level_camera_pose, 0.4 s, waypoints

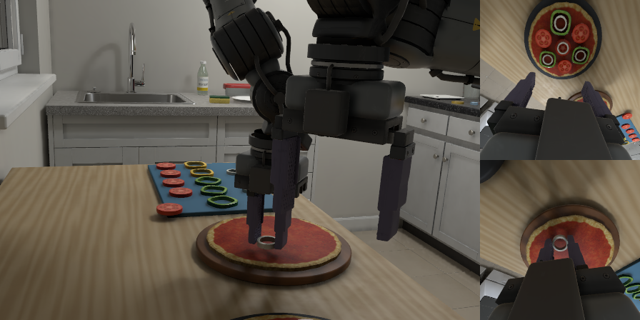R 53 271 670, 0 100 0, -91 0 41, 30. L 94 146 431, 0 100 0, -83 0 56, 94. Base. Camera 1180, 1 23 97, 100 -4 0
R513568417500600500409500541030 L523537358500600500417500556094 B500500500

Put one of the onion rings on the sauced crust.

R513571418500600500408500540045
